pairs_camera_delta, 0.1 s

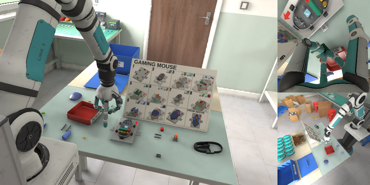R -145 89 1003, -6 84 53, -95 -21 22, 7, tips 0 -11 133, 90 -29 144, 7 10 133, -7 9 133, -91 -29 144. Base. Camera 659, 7 -86 -50

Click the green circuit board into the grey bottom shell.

position x=+51 y=+17 z=-18 rotation rx=+0.0 ry=-1.5 rz=-1.4 grip=-7 thumb thumb_x=+0 thumb_y=+10 thumb_z=-8 index index_x=-1 index_y=+1 index_z=+0 middle middle_x=-6 middle_y=-9 middle_z=-8 ring ring_x=+7 ring_y=-7 ring_z=-7 little little_x=+1 little_y=+0 little_z=+1 | base forward=+0 left=+0 turn_left=+0.0
